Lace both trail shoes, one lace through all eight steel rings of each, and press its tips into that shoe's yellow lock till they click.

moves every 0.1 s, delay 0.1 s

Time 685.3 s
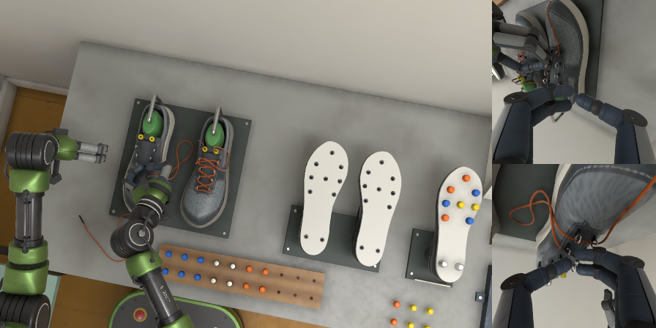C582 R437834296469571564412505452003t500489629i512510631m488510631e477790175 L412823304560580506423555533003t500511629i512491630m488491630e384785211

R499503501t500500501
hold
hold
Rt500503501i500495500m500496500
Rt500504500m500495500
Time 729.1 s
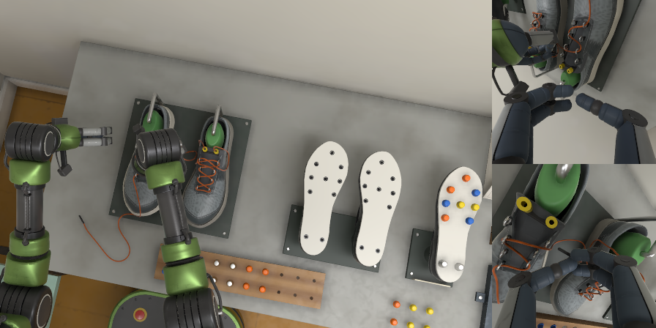C582 R452832303522594525583469546000t500496629i512504632m488503630e474769213 L418812312564574519423562516003t500511629i512491631m488490631e386783216

hold
R501499499
hold
hold
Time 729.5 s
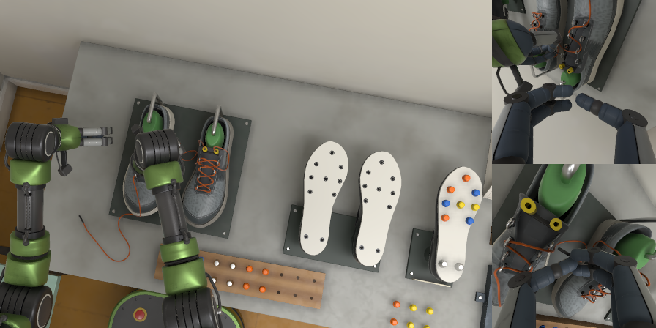C582 R452832303521594525583469546000t500496629i512504632m488503630e474769213 L418812312564574519423562516003t500511629i512491631m488490631e386783215

hold
R500500498504501503500
R499500497507501506500
R497501497507501506500
R495499498
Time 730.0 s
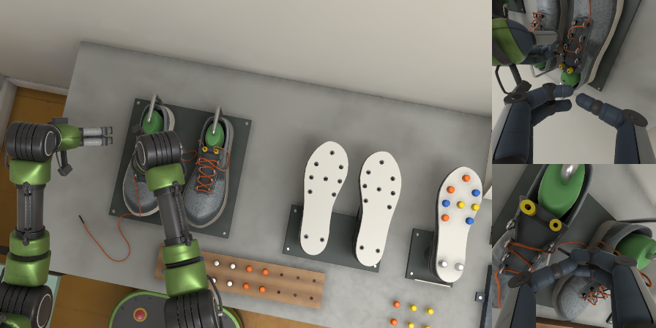C582 R452832303518594529585470543000t500496629i512504632m488503630e476772209 L418812312564574519423562516003t500511629i512491631m488490631e386783216

R493499500
R493499500
hold
R498499499
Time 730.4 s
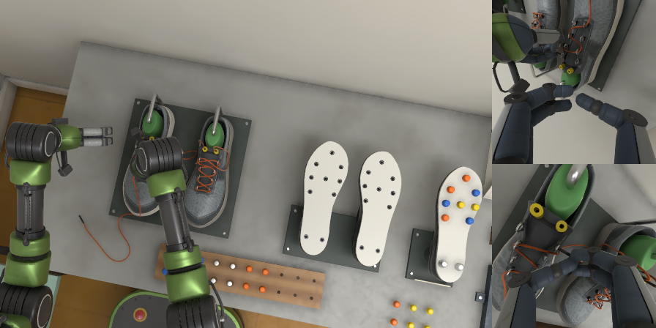C582 R450832303516594531586471543000t500496629i512504632m488503630e475772209 L418812312564574519423562516003t500511629i512491631m488490631e386783216

R500499499
hold
hold
hold
R499500500501500505500
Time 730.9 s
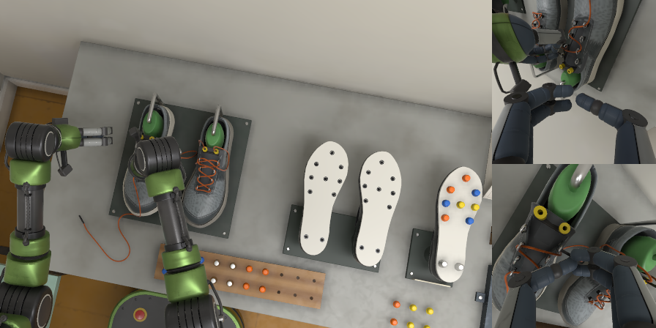C582 R449832303516594531586471543000t500496629i512504632m488503630e475772209 L418812312564574519423562516003t500511629i512491631m488490631e386783216

R497500500502500509500
R496501500503499512500
R496501500503499513500
R496501500503499514500
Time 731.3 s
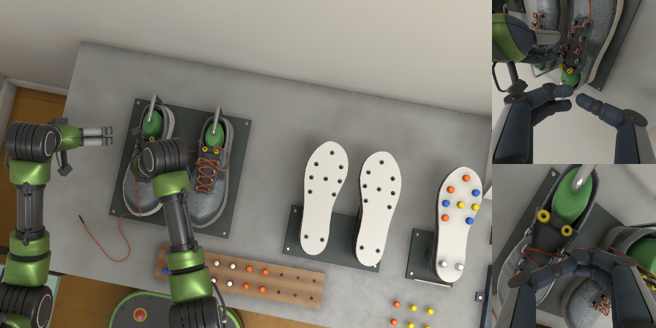C582 R448832304505594533588480543000t500496629i512504632m488503630e477774208 L418812312564574519423562516003t500511629i512491631m488490631e386783216

R496500500504499514500
R495500500504499514500
R495499500504499514500
hold
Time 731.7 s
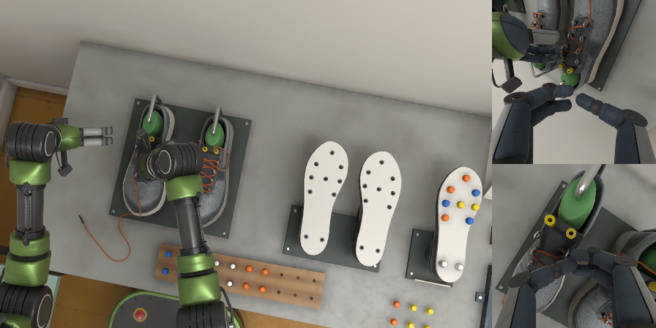C582 R446833304489592537590494543000t500496629i512504632m488503630e481776206 L418812312564574519423562516003t500511629i512491631m488490631e386783216

R498499499502500505500m500498499
Rt500501499i500498498m500500499
Rt500497500i500502499m500503500
Rt500494500i500505499m500505500
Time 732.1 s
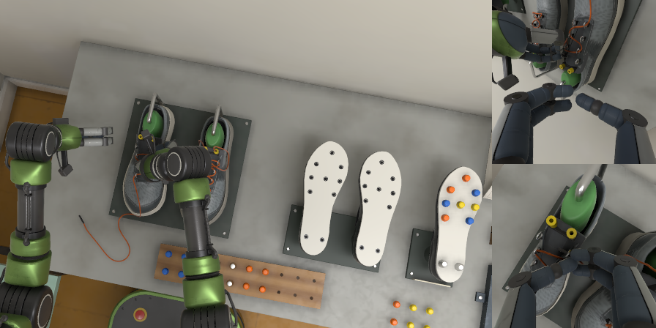C582 R445833304485591538590497543000t500496629i512505631m488505630e481777205 L418812312564575519423562516003t500511629i512491631m488490631e386783216

Rt500493501i500505499m500505500
Rt500493502i500504500
Rt500493502i500502500
Rt500493502
